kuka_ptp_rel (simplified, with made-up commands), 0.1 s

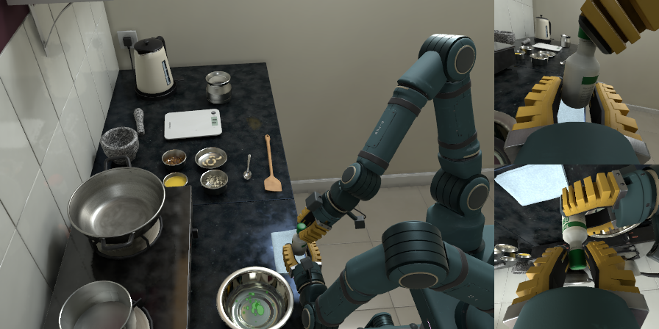R joints -20 11 3 133 -77 33 87, 480 -96 212, 57 -4 -82, 7 100 0, 22. L joints -18 52 -15 117 102 78 13, 492 -94 135, 10 -100 0, -100 -10 0, 35. Torso joints 145. Camera 660 602 1073, -4 -74 -67, -100 7 -2

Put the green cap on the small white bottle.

R: PTP_REL {A1 0.00, A2 0.24, A3 -0.15, A4 0.20, A5 -0.77, A6 -0.19, A7 0.78}
R: GRIP(16.0)
L: GRIP(3.3)
